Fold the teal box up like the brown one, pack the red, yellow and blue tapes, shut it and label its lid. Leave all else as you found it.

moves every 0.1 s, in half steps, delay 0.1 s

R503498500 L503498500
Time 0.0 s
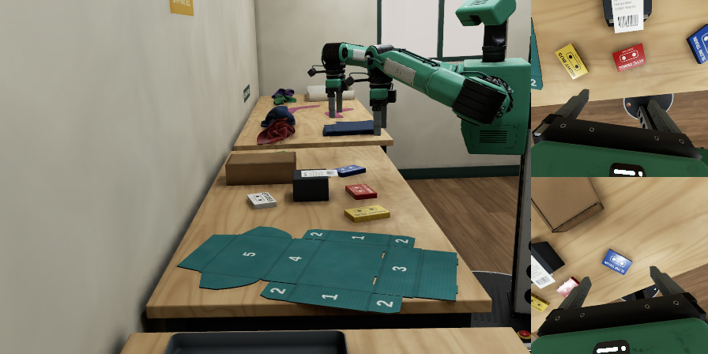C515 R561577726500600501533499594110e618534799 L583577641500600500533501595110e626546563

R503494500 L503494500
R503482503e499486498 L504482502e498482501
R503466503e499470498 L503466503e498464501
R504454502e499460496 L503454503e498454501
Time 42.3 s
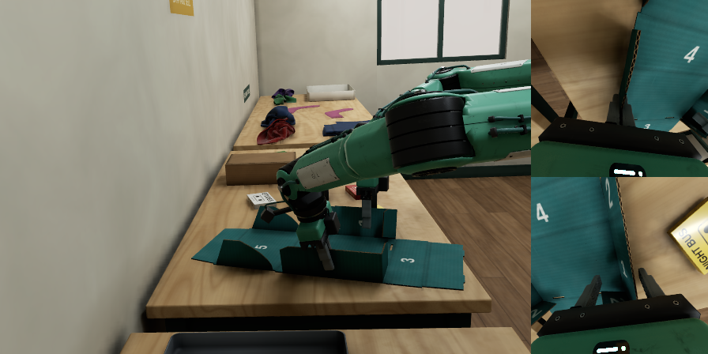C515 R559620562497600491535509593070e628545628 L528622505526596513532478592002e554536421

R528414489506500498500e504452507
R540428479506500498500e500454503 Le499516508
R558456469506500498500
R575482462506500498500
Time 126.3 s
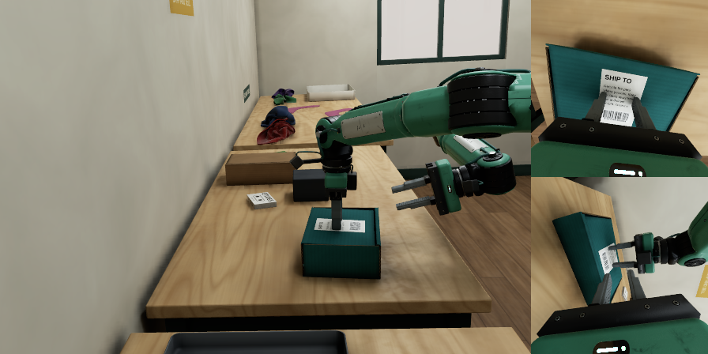C515 R569595531405526516474403505030e626570614 L536610536499600500517500599048e588533461

L516494497
L525482495500500497500
L538484492
L546498492e499486477
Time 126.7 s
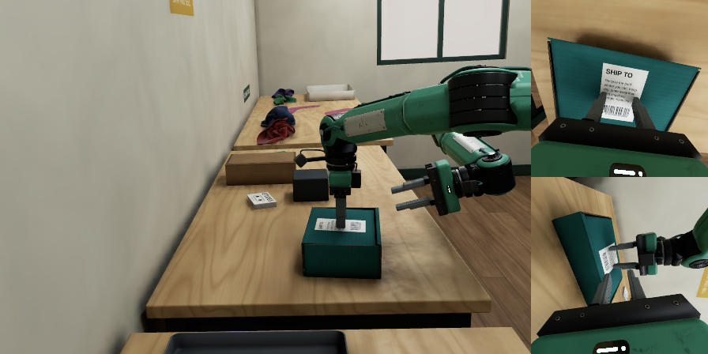C515 R568595531405526516474403505030e626570614 L539608536500600500516500599048e587532459

L535516494
L516522497
L506516498
hold
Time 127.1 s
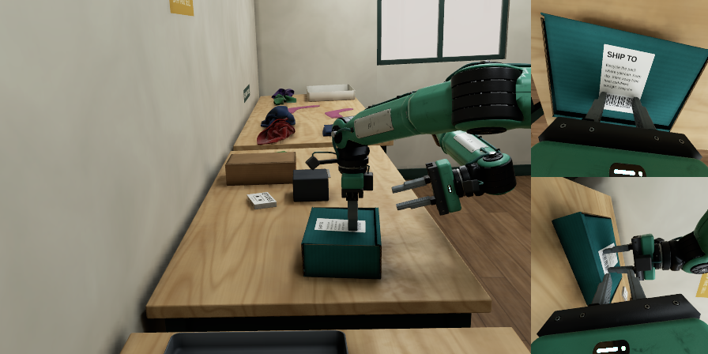C515 R569595531405526516474403505030e626570614 L545611535499600500517500599048e587530456

hold
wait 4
L503490497
L503468497500500497505
R503498500 L499442498502500499500
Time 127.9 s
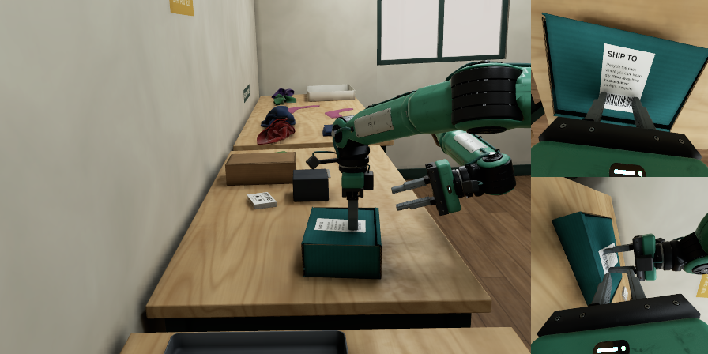C515 R568595531405526516474403505030e626570614 L545609535500600499517501599048e587530455

L499428498500500500510
L492424488500500500500e503464492
R502500499 L484428475e504462483
L473446450
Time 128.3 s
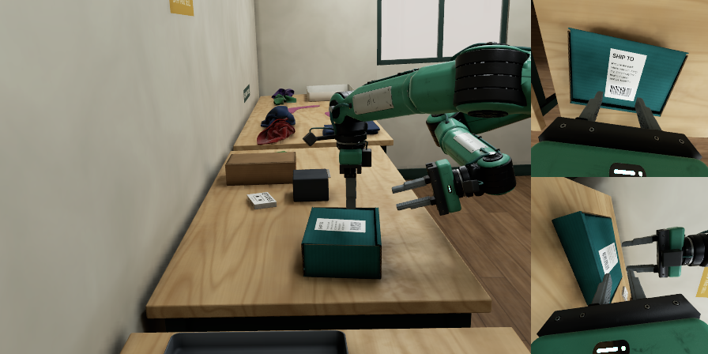C515 R569595531405526516474403505030e626570614 L543595533500600500517500599061e587523453

L466466426500500500505
L464476415
L463478413e504492446
L463478413
